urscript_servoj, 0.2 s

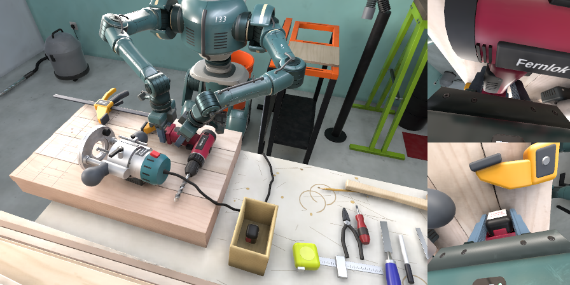R joints 103 9 -113 73 -70 74 151, 520 -19 109, -1 0 -100, -100 4 1, 48. L joints 88 29 -93 79 112 -66 -52, 526 45 113, -6 -49 -87, 99 -11 -1, 48. Torso joints 395. Camera 1179 374 803, -68 -22 -70, -30 95 -1
servoj([1.7987, 0.1539, -1.9755, 1.2658, -1.2259, 1.2977, 2.6327]) # right
rq_move(144) # right
servoj([1.5352, 0.5074, -1.6297, 1.3754, 1.9615, -1.1542, -0.9077]) # left
rq_move(144) # left
set_torso([0.395])

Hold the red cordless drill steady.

servoj([1.8014, 0.1737, -1.9720, 1.2874, -1.2252, 1.2870, 2.6290]) # right
rq_move(167) # right
servoj([1.5325, 0.5177, -1.6269, 1.3858, 1.9593, -1.1497, -0.9094]) # left
rq_move(166) # left
